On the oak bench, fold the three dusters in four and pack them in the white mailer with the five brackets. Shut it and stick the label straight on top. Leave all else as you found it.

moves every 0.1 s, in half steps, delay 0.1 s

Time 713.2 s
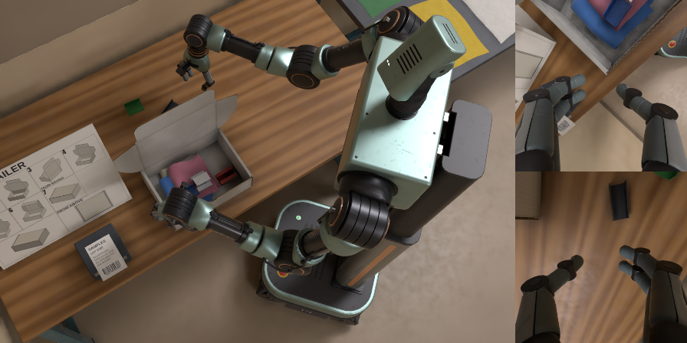C568 R473885482494599492420500561048t500467645i512532647m488532647e556831464 L463878367483597516594521473041t500529646i512471647m488471647e547845336

B521485544
B516489533
B510493522
B505496510
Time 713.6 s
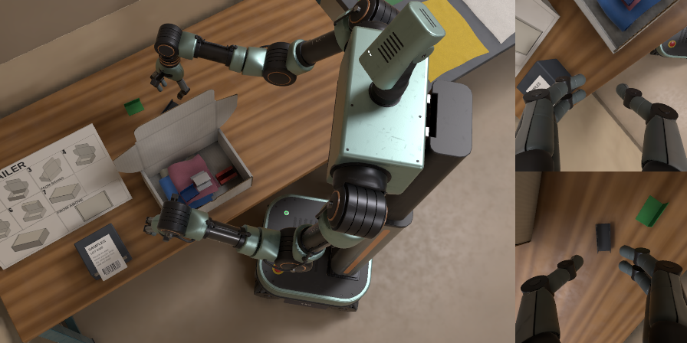C568 R456885474495599491414500551048t500467645i512532647m488532647e539831466 L459878359481597514597521484041t500529646i512471647m488471647e546845338

hold
hold
hold
hold
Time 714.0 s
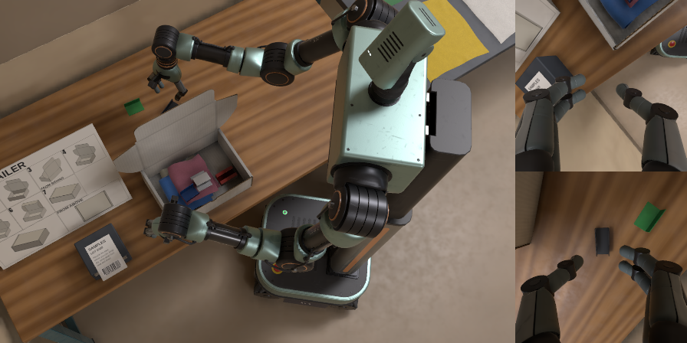C568 R455884473495599491413500550048t500467645i512532647m488532647e537831466 L460878358481597514597521485041t500529646i512471647m488471647e546845338

hold
R502504499
R502508499
R504518501
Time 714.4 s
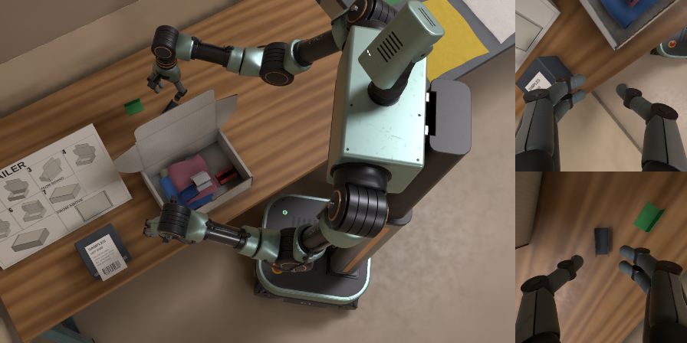C568 R455886473495599491413500550048t500467645i512532647m488532647e537831466 L459878358481597514597521485041t500529646i512471647m488471647e546845339

R503526501
R503536501
R501540502
R501540502500502500500
